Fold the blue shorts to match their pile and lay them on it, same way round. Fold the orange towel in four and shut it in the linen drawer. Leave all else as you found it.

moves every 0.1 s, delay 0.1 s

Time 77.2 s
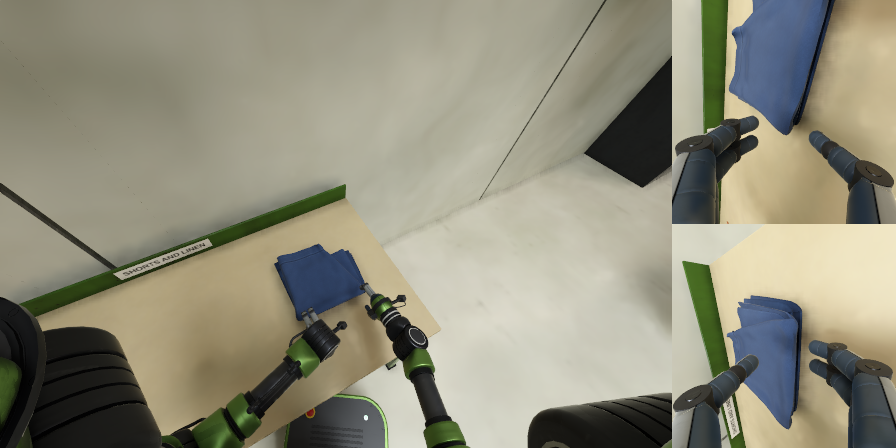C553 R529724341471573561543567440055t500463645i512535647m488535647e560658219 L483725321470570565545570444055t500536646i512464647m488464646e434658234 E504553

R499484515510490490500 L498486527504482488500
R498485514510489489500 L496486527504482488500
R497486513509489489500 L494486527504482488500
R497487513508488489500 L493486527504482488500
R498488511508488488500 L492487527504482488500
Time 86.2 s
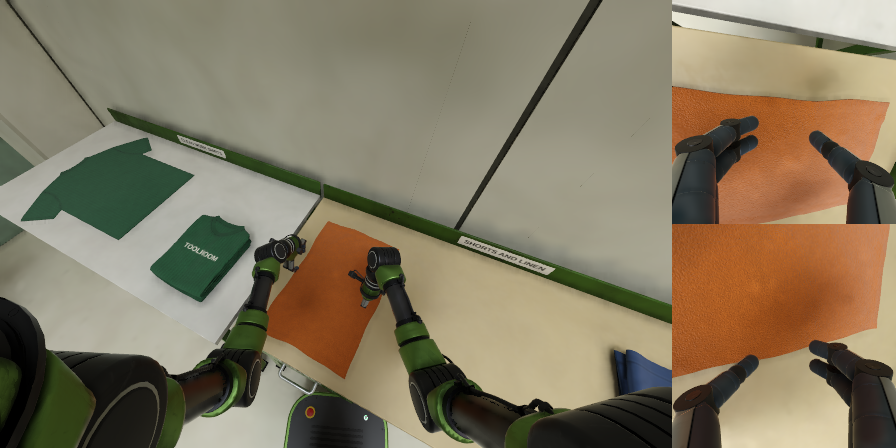C553 R534731347508597525547475585055t500463645i512535647m488535647e553656265 L466731381508598516545482588055t500536646i512464647m488464646e449656273 E504553

R504537501485501507500 L504537503490501505500
R503535502487501506500 L504535503491501505500
R502532501489501505500 L503532503493501504500
R501526500491500504500 L502526502494500503500
R501519499493500503500 L501519501495500502500
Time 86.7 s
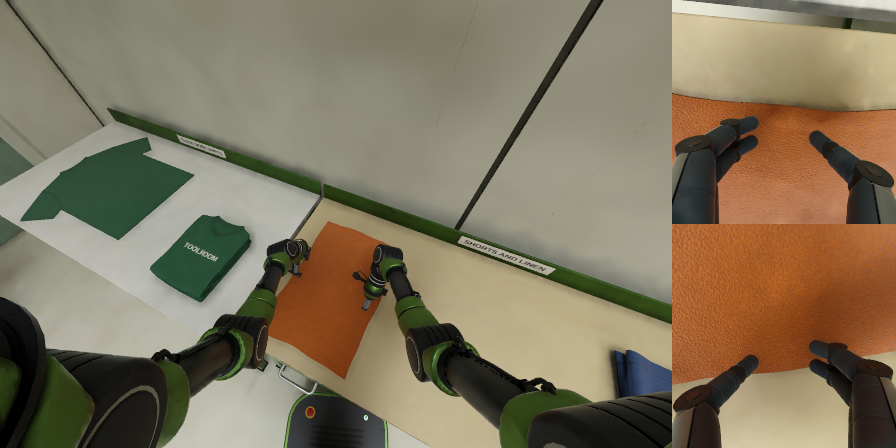C553 R535747347499600505549496587055t500463645i512535647m488535647e553648284 L467747382502600503546497589055t500536646i512464647m488464646e452650289 E504553

R501510498 L500510500497500502500
R500503498498500501500
R500500497
hold
hold
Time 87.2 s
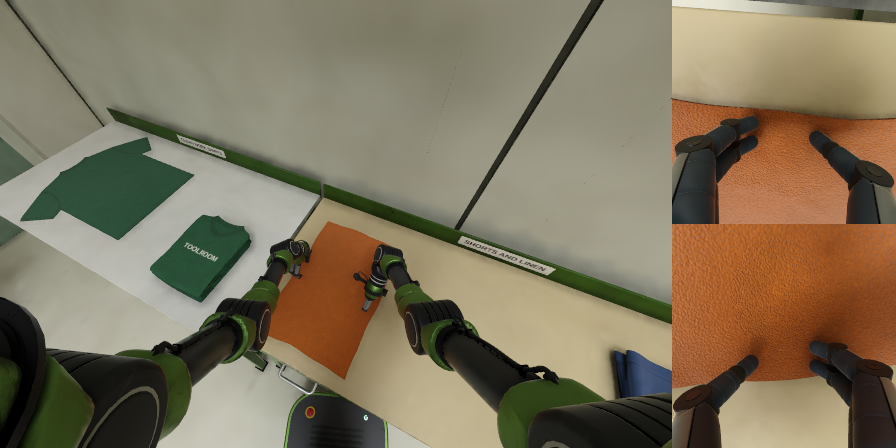C553 R535750347497600501549500587055t500463645i512535647m488535647e552644291 L467750383500600500546500589055t500536646i512464647m488464646e452648294 E504553

L501499498
hold
hold
R501498499 L500499499
hold
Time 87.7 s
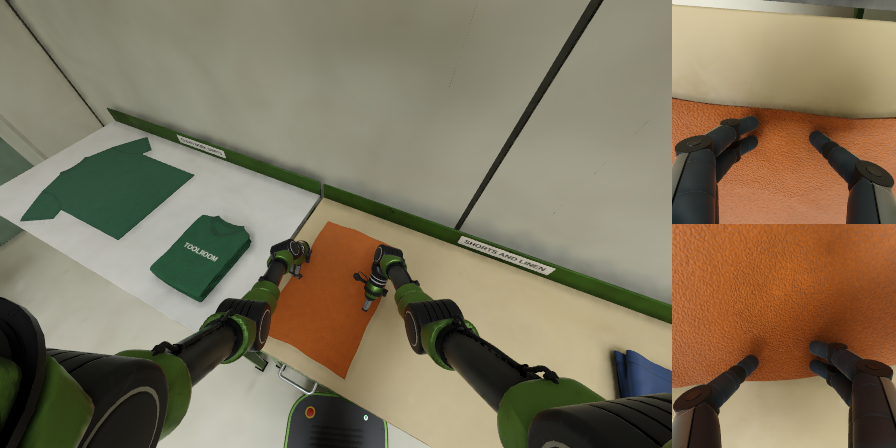C553 R535750347497600501549500587055t500463645i512535647m488535647e552644291 L468750382500600500546500589055t500536646i512464647m488464646e452648293 E504553

hold
hold
R500501498 L500501499
R500503498 L500503499
R500504499 L500504499
R500504499 L500504499
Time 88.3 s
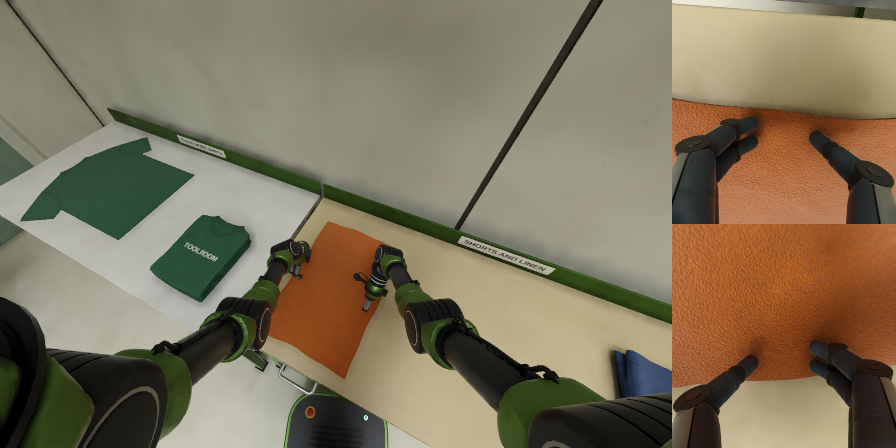C553 R535751347497600502549500587055t500463645i512535647m488535647e552643293 L467751382500600500546500589055t500536646i512464647m488464646e452647295 E504553

R500503498 L500503498
Lt500501500
Rm500501500 Li500501500
Ri500501500 Lm500500501
Rm500501500
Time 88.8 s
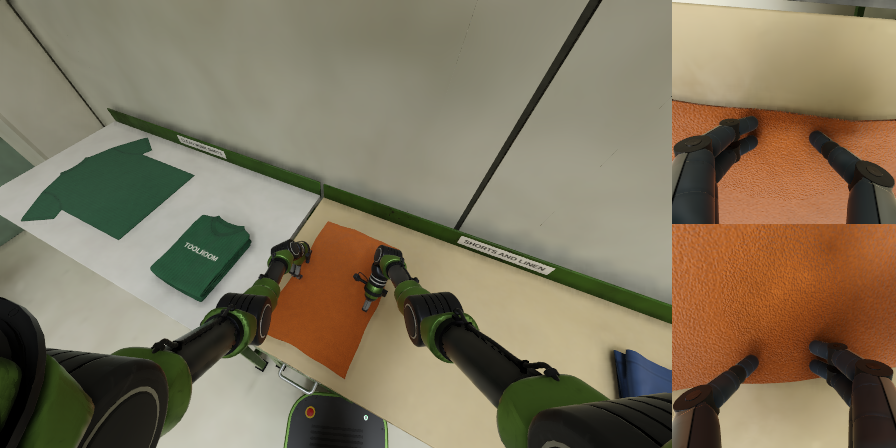C553 R535751348498600502549500587055t500463645i512535646m488535646e552642295 L467751383500600500546500589055t500536645i512464646m488464647e453646297 E504553

hold
Rt500505500i500495500m500496500 Lt500495500i500505500m500505500
hold
Lm500505500
Rt500505500i500495500m500496500 Lt500495500i500505500m500505500
Rt500505500i500495500m500496500 Lt500495500m500505500
Rt500505500i500495500m500496501 Lt500495500i500504500m500505500
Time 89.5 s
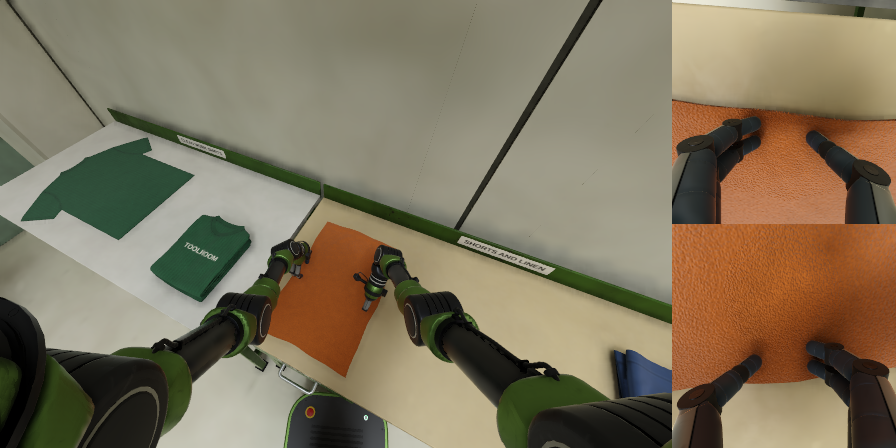C553 R535751348497600502549500587046t500468645i512531647m488532646e552642295 L467751383500600500546500589047t500532645i512468646m488468647e453646297 E504553

Rt500505500i500495500m500496501 Lt500495500i500504501m500505500
Rt500505500i500495500m500496500 Lt500495500i500504501m500505500
Rt500505500i500495500m500495500 Lt500495500i500504500m500505500
Rt500505500i500495500m500495500 Lt500495500i500505500m500505500
Rt500505500i500495500 Lt500495500i500505500m500505500
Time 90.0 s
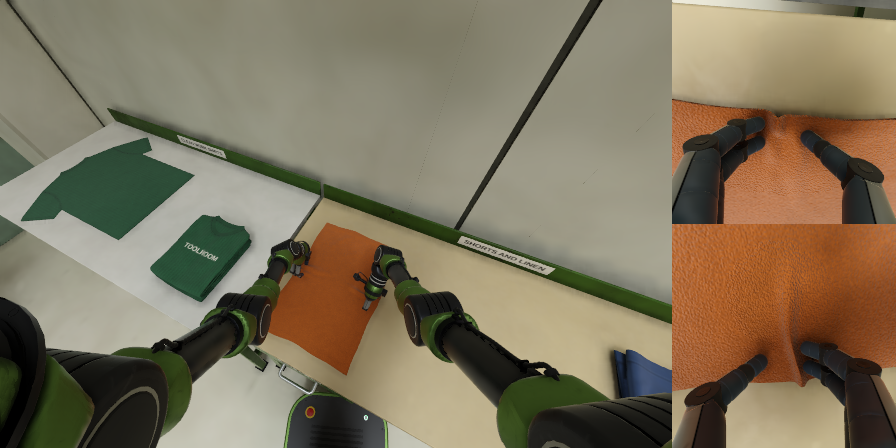C553 R535751348497600502549500587034t500475645i512525647m488527646e552642295 L467751383500600500546500589036t500526645i512472646m488473647e453646297 E504553

Rt500505500i500495500m500496500 Lt500495500m500505500
Rt500505500i500495500m500496500 Lt500495500i500504500m500505500
Rt500505500i500495500m500496500 Lt500495500i500504500m500505500
Rt500505500i500495500m500496501 Lt500495500i500504500m500505500
Rt500505500i500495500m500496501 Lt500495500i500504501m500505500
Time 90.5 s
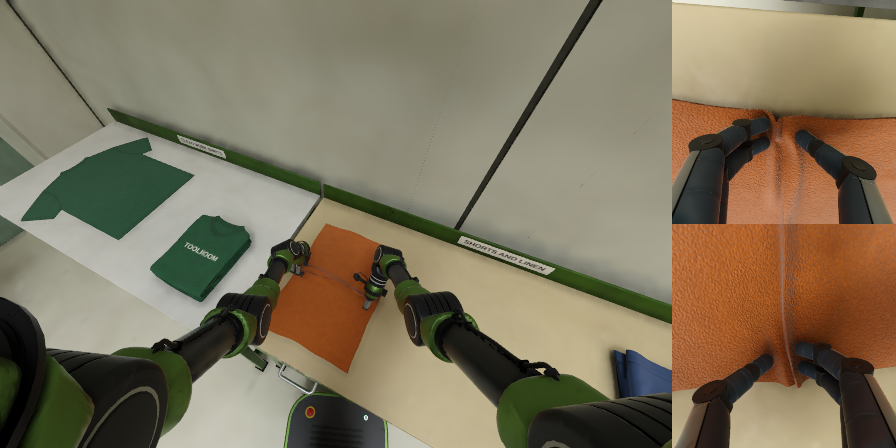C553 R535751348497600502549500587022t500481645i512519647m488521646e552642295 L467751383500600500546500589024t500519645i512478646m488479647e453646297 E504553

Rt500505500i500495500m500496501 Lt500495500i500504501m500505500
Rt500505500i500495500m500495500 Lt500495500i500504500m500505500
Rt500505500i500495500m500495500 Lt500495500i500505500m500505500
Rt500505500i500494500m500495500 Lt500495500i500505500m500505500
Rt500505500i500494500m500495500 Lt500495500m500505500
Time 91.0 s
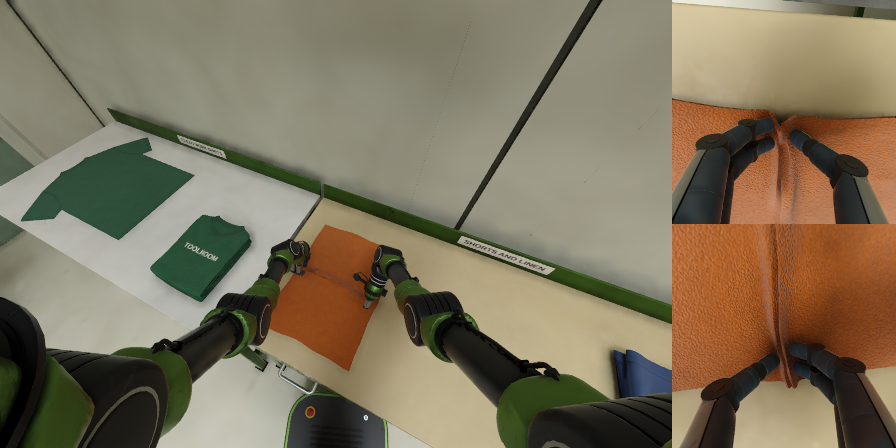C553 R535751348497600502549500587009t500488646i512513647m488515646e552642295 L467751383500600500546500589013t500513645i512483646m488484647e453646297 E504553

Rt500505500i500494500m500495500 Lt500495500i500504500m500506500
Rt500501500i500493500m500495500 Lt500499500i500505500
Ri500493499m500494500 Lm500502499
Rt500501499i500497499m500494500 Li500505500
Rm500493499 Li500506500
Rt500503499i500496499m500498499 Li500501499
Rt500513495i500489496m500491496 Lt500489496i500508497m500509497
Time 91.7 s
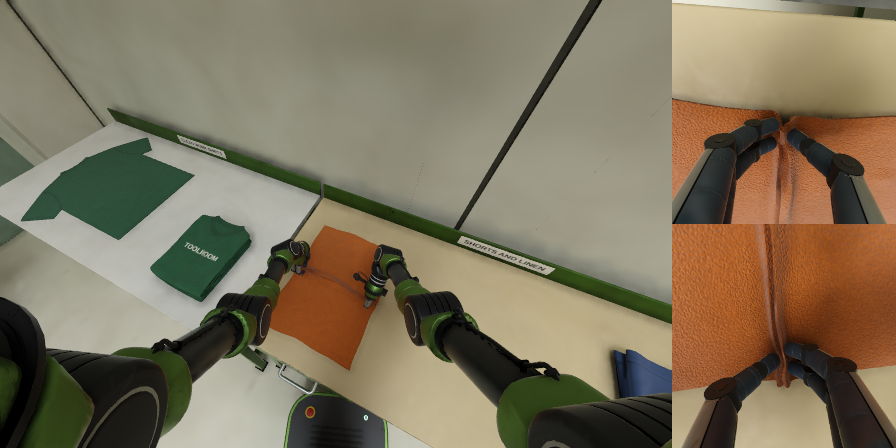C553 R535751349497600502549500587005t500488646i512509648m488510647e552642295 L467751383500600500546500589009t500512646i512487647m488485647e452646297 E504553

Rt500522489i500482491m500484492 Lt500480490i500515493m500517493
Rt500528483i500476487m500479489 Lt500474485i500520491m500522490
Rt500527484i500477488
R501501497
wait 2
R501497498501500499500 L500498498501500499500
R501492497503500498500 L500492498502500499500
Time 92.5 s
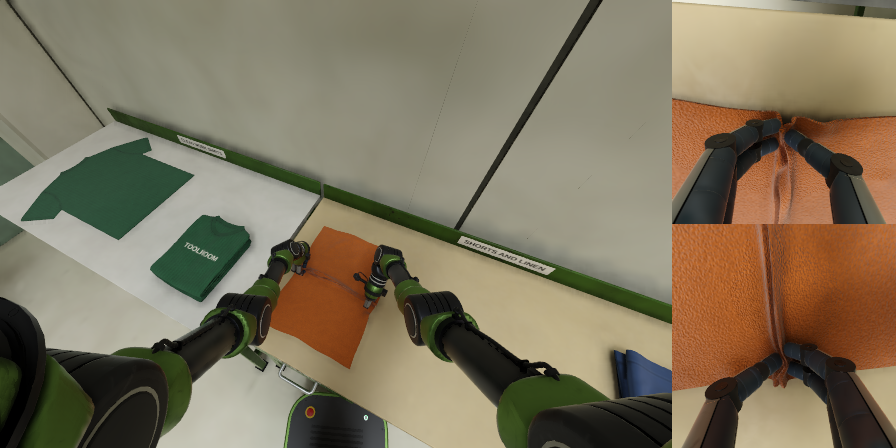C553 R535751348497600502549500587001t500490645i512508647m488509646e552642294 L468751383500600500546500589004t500509645i512489646m488488646e453647296 E504553

R500484497506500497500 L500485498503500498500
R500477496508500497500 L500477498505500498500
R500471496509500496500 L500471498506500497500
R501468497510500495500 L500467498506500497500
R501467498510500495500 L500466499506500497500
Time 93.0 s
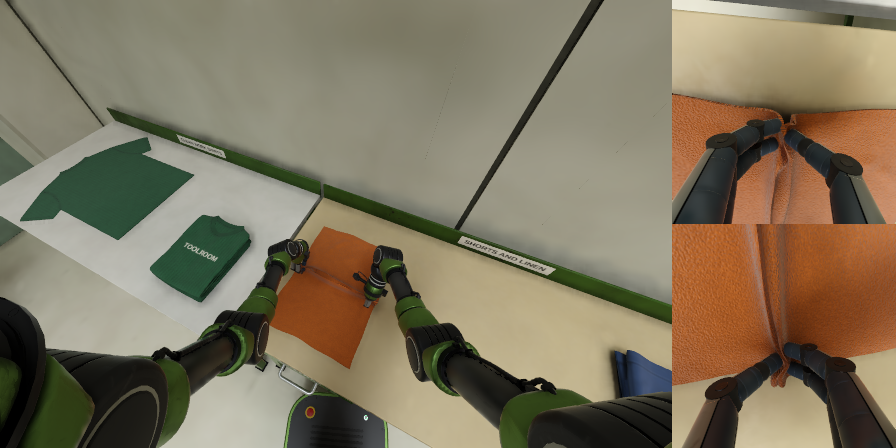C553 R535743347502599512549489586001t500490645i512508647m488509646e553653275 L468743382503600506546493588003t500509645i512490645m488488646e451653284 E504553

R500467499511500495500 L500466500506500497500
R500467500511500494500 L500467500507500496500
R501467500512500494500 L500467500508500496500
R501467500512500494500t500525486 L501467500508500496500
R501467499512500494500 L501466501508500496500
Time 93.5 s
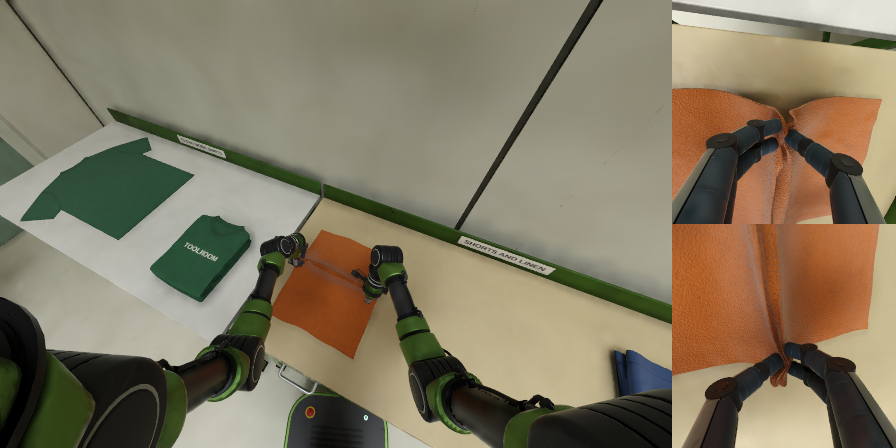C553 R535729348510595528548471583001t500491645i512508647m488509646e554657261 L468729383508598516546482587003t500509645i512490645m488488646e450656274 E504553

R501467500511500494500 L501466501507500496500
R501467501511500494500 L501467502507500496500
R502467502511500494500 L501467503507499497500
R502468503510500495500 L502467503506499497500
R503468504509500495500 L503467503505500497500
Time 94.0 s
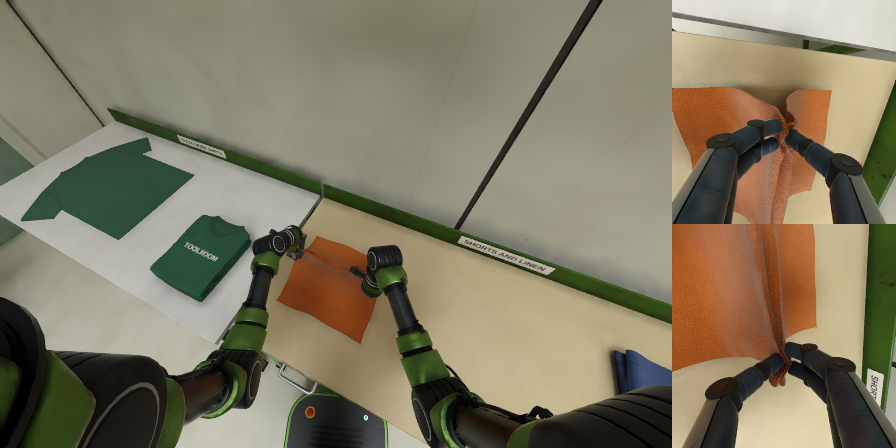C553 R536714350518588544544453576000t500491644i512508647m488509647e554659254 L469714385514595526544470585003t500509645i512490645m488488646e449658268 E504553

R503468504509500495500 L503467504505500497500
R504468505509500495500 L504467506505500497500
R504468506509500495500 L504468507505500497500
R504469507509500495500 L504468508505500498500m500519492
R505469507509500495500 L505468508505500498500
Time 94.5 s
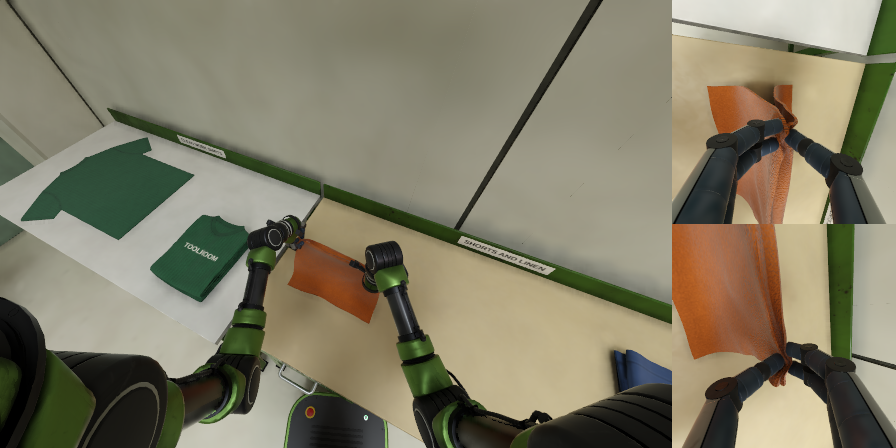C553 R538700352524580555541440569000t500492644i512508647m488510647e554659252 L470700388518593533543462582002t500509645i512491645m488488645e449658268 E504553

R506469509508500496500 L505468509505500498500
R506470510507500497500 L506469510505500497500
R506472511506500497500 L506472511505500497500
R506475510505500497500 L506476510504500498500
R506480509504500497500 L505480509504500498500
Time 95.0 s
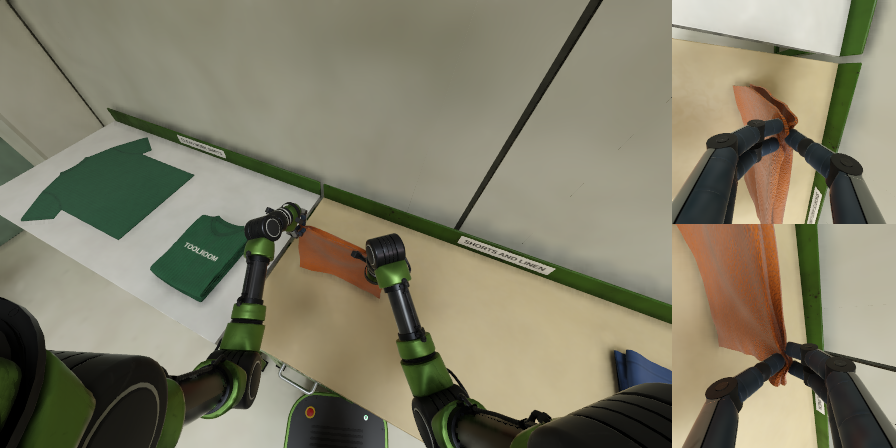C553 R540686358529572563537431562000t500492644i512509648m488510647e554659253 L473686393521589540541455579002t500509645i512491645m488489645e449657271 E504553

R505485507503500498500 L504485507
L503491504
R502496501t500523487
hold
hold
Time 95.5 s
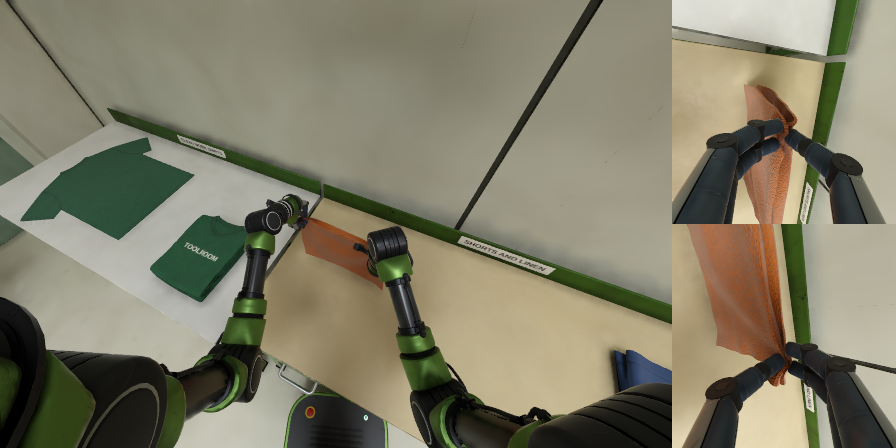C553 R542682360530570565536429560000t500492644i512509648m488510647e554658255 L474683395522588542540452578002t500509645i512491645m488489645e449657272 E504553

L500499499
hold
hold
hold
hold
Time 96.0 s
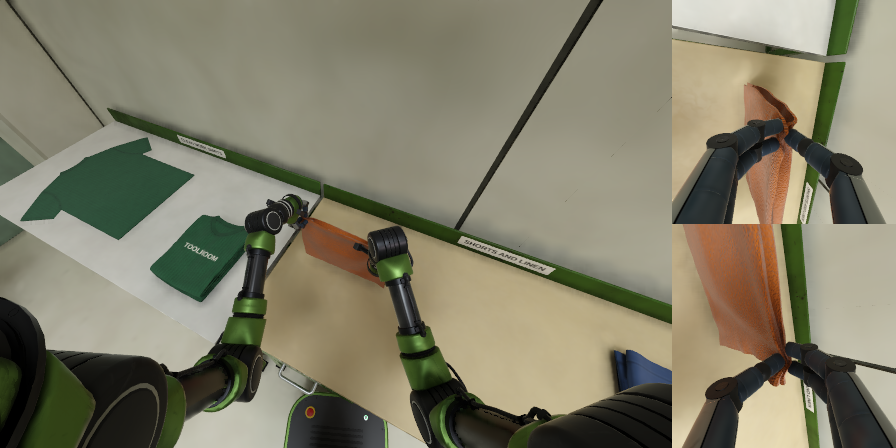C553 R542682360530570565536429560000t500492644i512509648m488510647e554658255 L474683395522588542540452578002t500509645i512491645m488489645e449657272 E504553

hold
hold
hold
hold
hold
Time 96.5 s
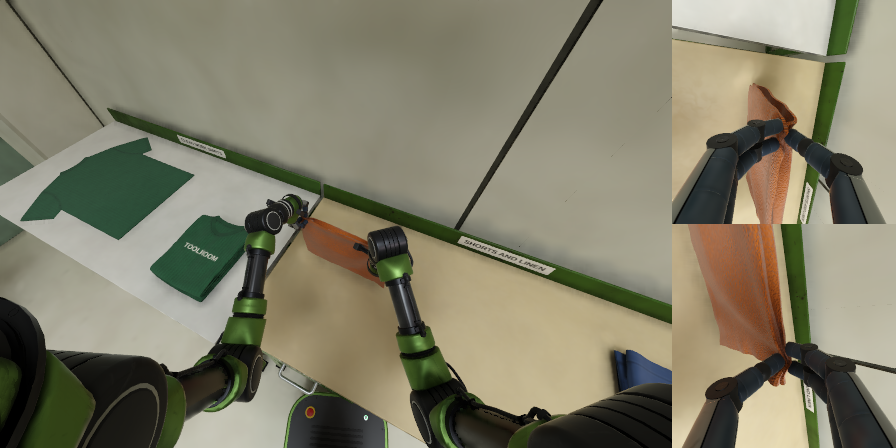C553 R542682360530570565536429560000t500492644i512509648m488510647e554658255 L474683395522588542541452578002t500509645i512491645m488489645e449657272 E504553

hold
hold
hold
hold
hold
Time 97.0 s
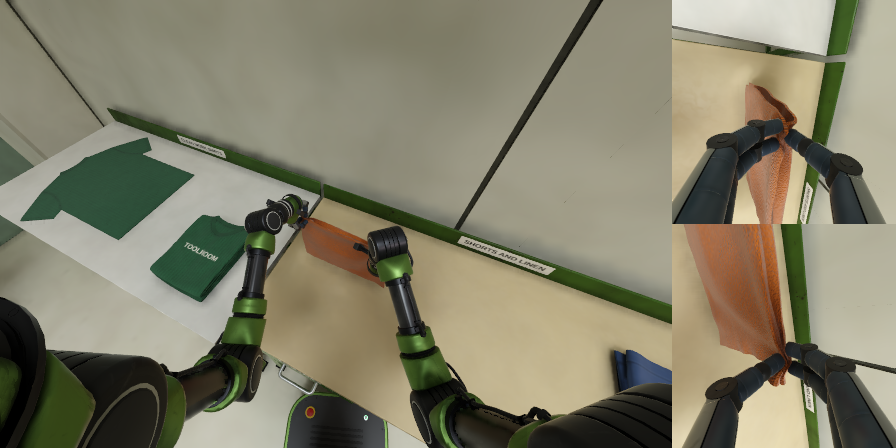C553 R542682360530570565536429560000t500492644i512509648m488510647e554658255 L474683395522588542541452578002t500509645i512491645m488489645e449657272 E504553

hold
hold
hold
hold
hold
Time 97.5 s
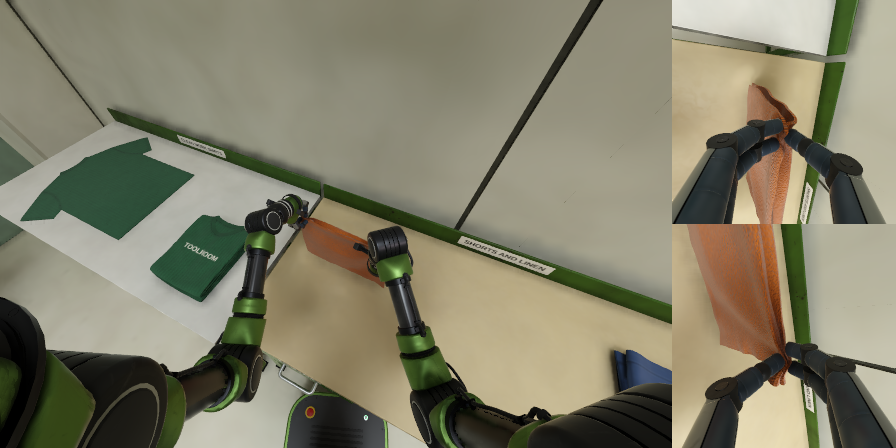C553 R542682360530570565536429560000t500492644i512509648m488510647e554658255 L474683395522588542541452578002t500509645i512491645m488489645e449657272 E504553

R500503498 L500503498
R499508496 L499508497
R498514494499500501500 L497514494
R496518491498500501500 L496518491
R495521488498500501500 L494521488
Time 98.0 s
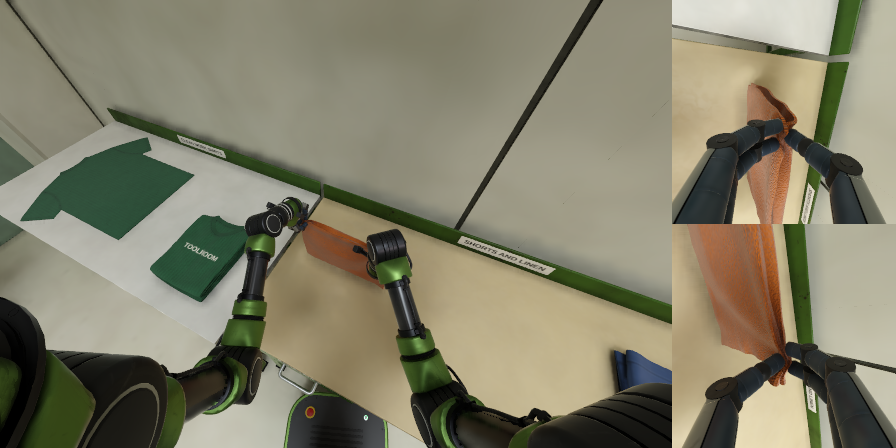C553 R541687359529571564536430561000t500492644i512509648m488510647e554659253 L473687394522588542541453578002t500509645i512491645m488489645e449657270 E504553

R493523485498499501500 L493522486
R492523483498499501500 L492523483501500500500
R492523482497500501500 L491523482
R491522481497500502500 L491522480
R491521480 L490521480501500500500
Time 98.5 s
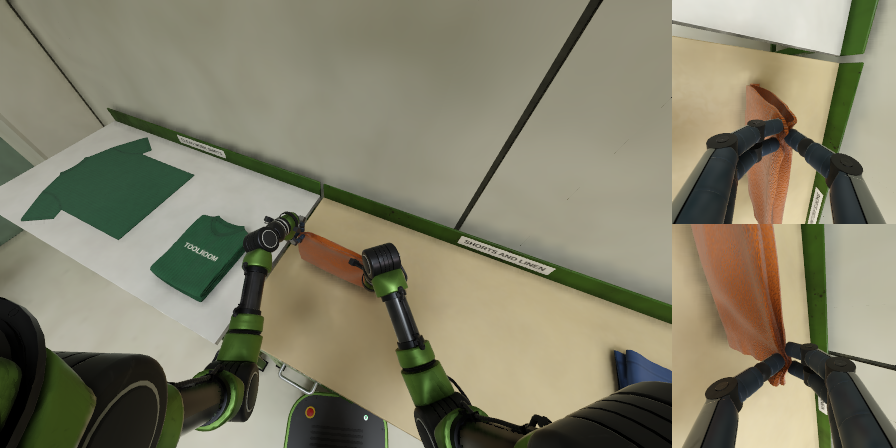C553 R537697352528574562537432564000t500492644i512509648m488510647e555659248 L470697387522588543541452578002t500509645i512491645m488489645e448659263 E504553

R490520479498500501500 L490520479
R490519478498500501500 L489519478501500499500
R490519478 L489519478
R490519478498500501500 L489519478
R490520478 L490519479501500500500
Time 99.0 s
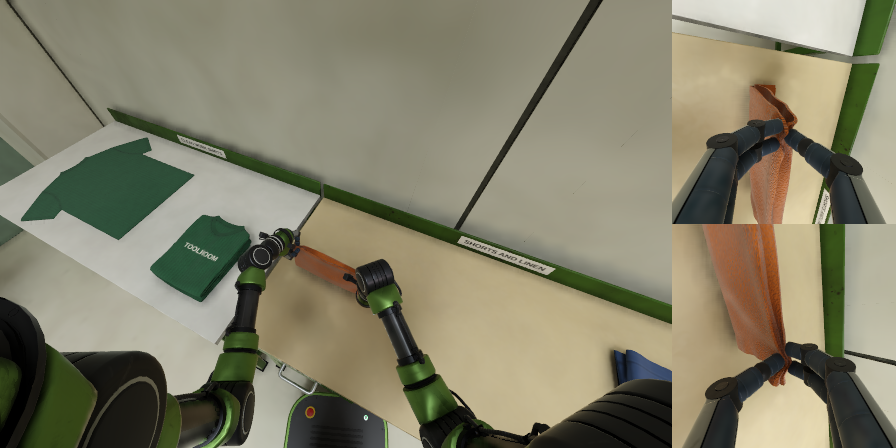C553 R533706343527576560538435565000t500492644i512508648m488510647e557660242 L465706378523587543540451577002t500509645i512491645m488489645e448660254 E504553

R490520478499500501500 L490520478
R490519478499500501500 L489519478502500500500
R490519478499499501500 L489519478502499499500
R489518478499499501500 L489519478
R489519477498500501500 L489519478501500499500
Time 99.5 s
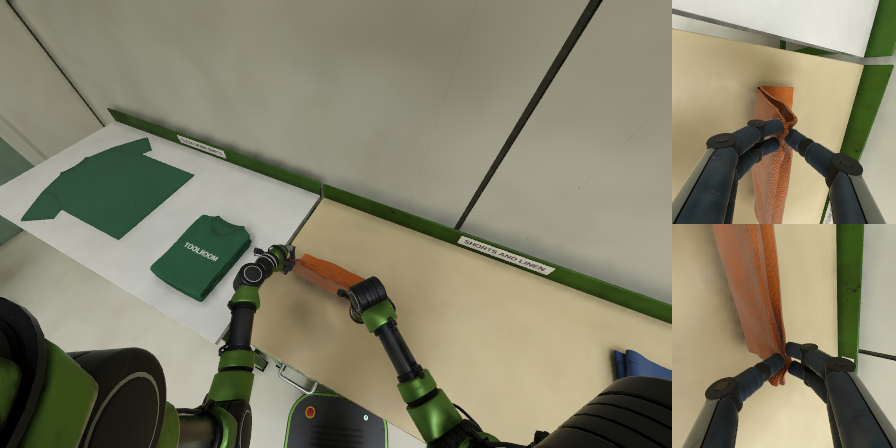C553 R528715334526577558539436567000t500492644i512508648m488510647e560660236 L460715369524586545539449576002t500509645i512491645m488489645e448660246 E504553

R489518478 L489518477
R490518478 L489518478501500500500
R490518477499500501500 L489518477502500500500
R489517477 L489517477
R489517477499499501500 L489517477501500499500
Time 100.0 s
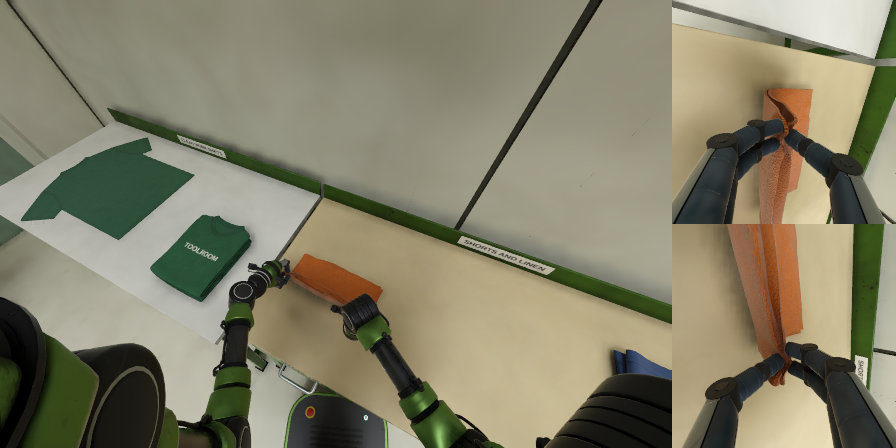C553 R523723325525578557540438568000t500492644i512508648m488510647e563659233 L456723360524585547540447575002t500509645i512491645m488489645e450659239 E504553

R489517477 L489517477501500499500
R489517477499500501500 L488517477
R489517477499500501500 L489517476501500499500
R489517476 L488516477502500499500
R489516476 L488516476
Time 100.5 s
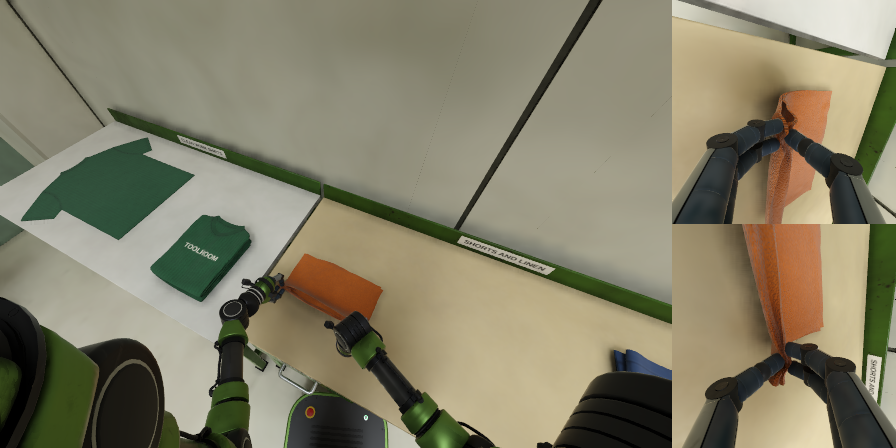C553 R518730315525579556540439568000t500492644i512508648m488510647e566659231 L451731350526584548539446574002t500509645i512491645m488489645e452659234 E504553

R489516475498500501500 L488516476
R488515476 L488516476501499500500
R488515476 L488516476501499500500
R488515476499499500500 L488515476502500499500
R488515475 L488514476
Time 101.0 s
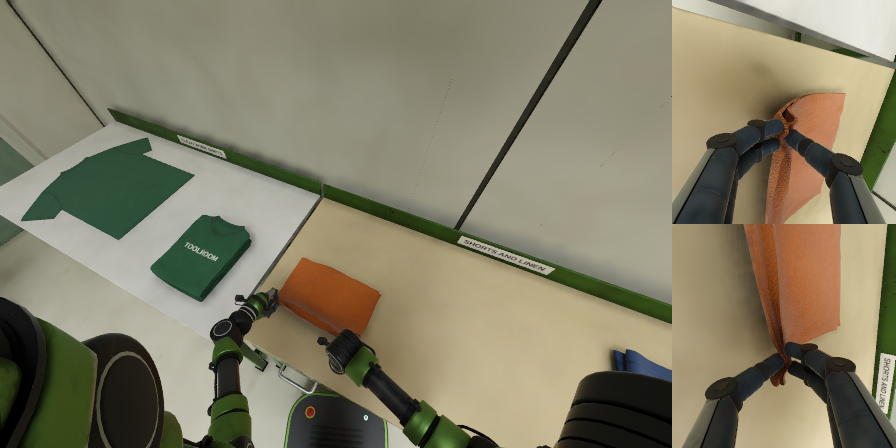C553 R512738304524580555540440569000t500492644i512508648m488510647e568659231 L445738339526582550538443573002t500509645i512491645m488489645e456658232 E504553

R488515475499498500500 L488514475
R488514475499498500500 L488514475
R489513475 L488514475501500500500
R489512476498499499500 L489512476
R490511478498499499500 L489511479
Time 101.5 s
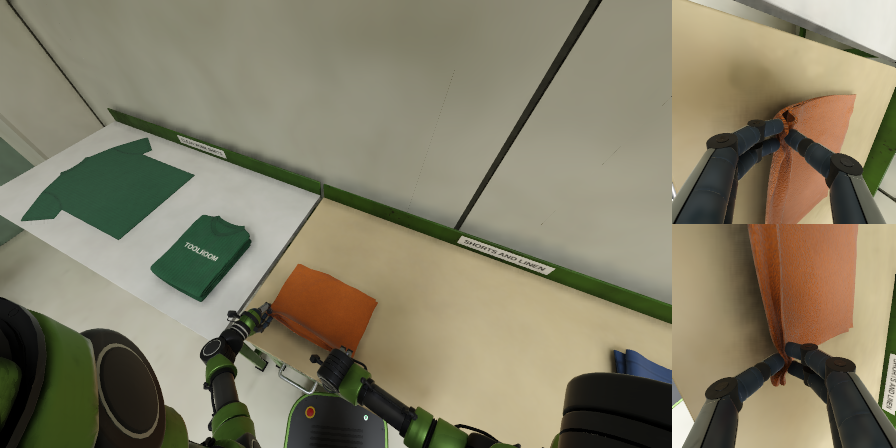C553 R507744294524581554538441571000t500492644i512508648m488510647e569659233 L440744329527582551538442572002t500509645i512491645m488489645e460658233 E504553

R491508483 L491508483
R493506487499499500500 L493506487
R496503492
hold
R500500498500499500500
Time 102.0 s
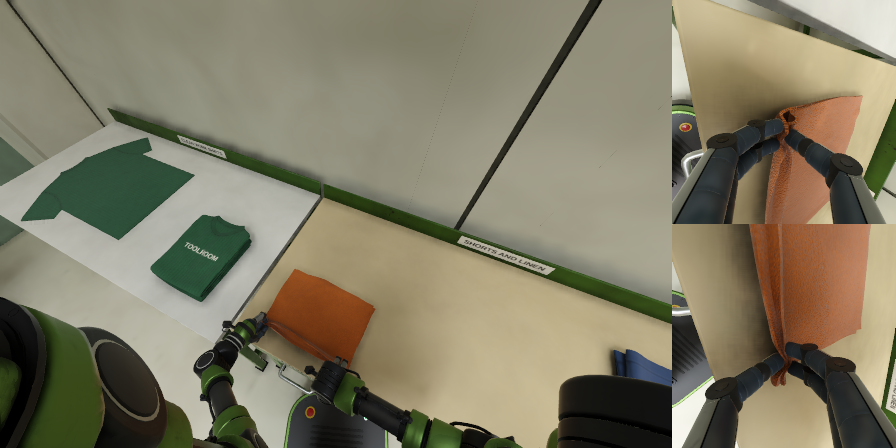C553 R505746290524581553538442572000t500492644i512508648m488510647e569659234 L437747325527582551538442572002t500509645i512491645m488489645e462658234 E504553

L500499499
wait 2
Rt500520489i500481490m500483491 Lt500480488i500513494m500515493
R500498499t500503497i500497496m500497497 Lt500496496i500499499m500502498
Rt500484501i500515499m500515500 L500498499t500515500i500484501m500486501
R500498499t500477501i500520499m500520500 Lt500522501i500479502m500481502
